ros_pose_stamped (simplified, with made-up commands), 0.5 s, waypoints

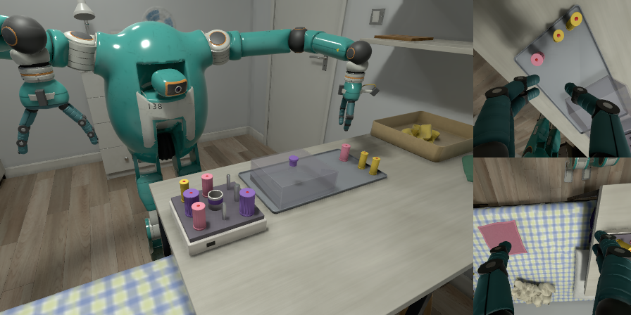R 377 -311 1034, 0 0 -100, 0 100 0, 126, tips 0 -75 146, 12 74 147, -12 74 147. L 433 552 966, 1 0 -100, 78 -62 1, 39, tips 0 29 145, 12 -27 146, -12 -28 146. Base. Camera 1099 -186 1310, -80 38 -46, 43 91 0
right_pose: {position: {x: 0.3766, y: -0.3106, z: 1.0343}, orientation: {x: 0.001, y: 1.000, z: 0.001, w: 0.000}}
right_gripper: {position: 0.1261}
right_thumb: {thumb_x: 0.0000, thumb_y: -0.0749, thumb_z: 0.1456}
right_index: {index_x: 0.0115, index_y: 0.0736, index_z: 0.1467}
right_middle: {middle_x: -0.0115, middle_y: 0.0736, middle_z: 0.1467}
left_pose: {position: {x: 0.4327, y: 0.5521, z: 0.9659}, orientation: {x: 0.900, y: 0.435, z: 0.004, w: 0.002}}
left_gripper: {position: 0.0389}
left_thumb: {thumb_x: 0.0000, thumb_y: 0.0286, thumb_z: 0.1452}
left_index: {index_x: 0.0115, index_y: -0.0271, index_z: 0.1463}
left_middle: {middle_x: -0.0115, middle_y: -0.0275, middle_z: 0.1465}
base: {forward: 0.0000, left: 0.0000, turn_left: 0.000}

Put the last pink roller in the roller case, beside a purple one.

right_pose: {position: {x: 0.3768, y: -0.3106, z: 1.0344}, orientation: {x: 0.001, y: 1.000, z: 0.000, w: 0.000}}
left_pose: {position: {x: 0.4185, y: 0.5945, z: 0.9017}, orientation: {x: 0.901, y: 0.434, z: 0.003, w: 0.001}}
left_gripper: {position: 0.0385}
left_thumb: {thumb_x: 0.0000, thumb_y: 0.0288, thumb_z: 0.1452}
left_index: {index_x: 0.0115, index_y: -0.0273, index_z: 0.1461}
left_middle: {middle_x: -0.0115, middle_y: -0.0268, middle_z: 0.1464}
base: {forward: 0.0002, left: -0.0001, turn_left: 0.000}
